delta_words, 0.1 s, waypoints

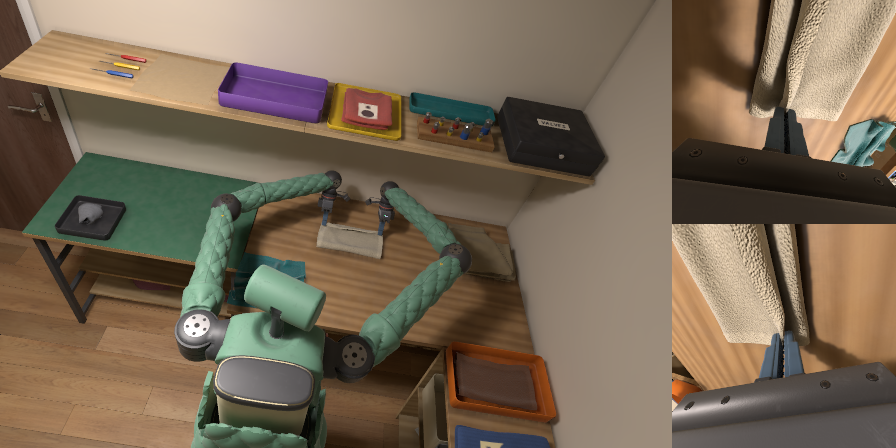R 430 1507 1369, -4 91 -41, 9 41 91, 4. L 166 1506 1395, -4 91 -42, -9 -42 -90, 3. Base. Camera 1547, 11 73 68, 99 -15 0

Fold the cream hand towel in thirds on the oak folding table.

R left 1 down 3 away 1 tipaway 0 close 3 L right 1 down 4 away 1 tipaway 0 open 1 B500500500
